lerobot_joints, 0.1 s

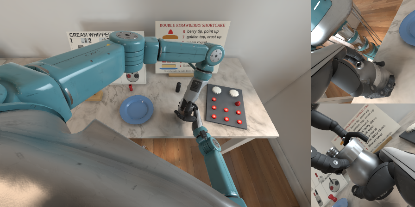R joints 11 -3 -29 60 128 -29 -43, 435 100 84, 3 100 -4, 100 -3 0, 34, tips 15 20 122, 20 73 123, 4 64 123. L joints 77 10 -90 61 103 -96 -124, 436 69 152, 13 -1 -99, 99 8 13, 56, tips 16 -13 124, 24 -84 125, 5 -84 125. Torso joints 454. Base. Head 30 57. Camera 89 35 638, 47 27 -84, 50 -87 0
{"right_j1.pos": 11.0, "right_j2.pos": -3.3, "right_j3.pos": -28.6, "right_j4.pos": 60.2, "right_j5.pos": 128.2, "right_j6.pos": -29.4, "right_j7.pos": -42.5, "right_grip.pos": 35, "right_thumb_x.pos": 15.0, "right_thumb_y.pos": 20.1, "right_thumb_z.pos": 122.3, "right_index_x.pos": 20.3, "right_index_y.pos": 73.4, "right_index_z.pos": 123.0, "right_middle_x.pos": 3.7, "right_middle_y.pos": 63.8, "right_middle_z.pos": 123.2, "left_j1.pos": 76.5, "left_j2.pos": 9.8, "left_j3.pos": -90.0, "left_j4.pos": 60.9, "left_j5.pos": 102.7, "left_j6.pos": -95.9, "left_j7.pos": -124.5, "left_grip.pos": 58, "left_thumb_x.pos": 15.8, "left_thumb_y.pos": -12.6, "left_thumb_z.pos": 124.5, "left_index_x.pos": 24.0, "left_index_y.pos": -83.8, "left_index_z.pos": 125.3, "left_middle_x.pos": 5.2, "left_middle_y.pos": -83.5, "left_middle_z.pos": 125.0, "t1.pos": 454.3, "forward.pos": 0.0, "left.pos": 0.0, "turn_left.pos": 0.0, "pan.pos": 30.1, "tilt.pos": 57.1}

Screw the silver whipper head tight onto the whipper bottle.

{"right_j1.pos": 11.2, "right_j2.pos": -3.2, "right_j3.pos": -28.8, "right_j4.pos": 60.1, "right_j5.pos": 128.1, "right_j6.pos": -29.3, "right_j7.pos": -42.2, "right_grip.pos": 19, "right_thumb_x.pos": 17.7, "right_thumb_y.pos": 51.9, "right_thumb_z.pos": 114.9, "right_index_x.pos": 19.9, "right_index_y.pos": 57.3, "right_index_z.pos": 120.5, "right_middle_x.pos": 4.5, "right_middle_y.pos": 49.2, "right_middle_z.pos": 116.5, "left_j1.pos": 79.2, "left_j2.pos": 5.6, "left_j3.pos": -95.4, "left_j4.pos": 61.0, "left_j5.pos": 98.3, "left_j6.pos": -101.4, "left_j7.pos": -145.4, "left_grip.pos": 43, "left_thumb_x.pos": 18.2, "left_thumb_y.pos": -54.7, "left_thumb_z.pos": 111.6, "left_index_x.pos": 21.9, "left_index_y.pos": -61.1, "left_index_z.pos": 121.7, "left_middle_x.pos": 5.8, "left_middle_y.pos": -60.8, "left_middle_z.pos": 119.2, "t1.pos": 453.6, "forward.pos": -0.1, "left.pos": 0.0, "turn_left.pos": 0.0, "pan.pos": 30.0, "tilt.pos": 57.1}
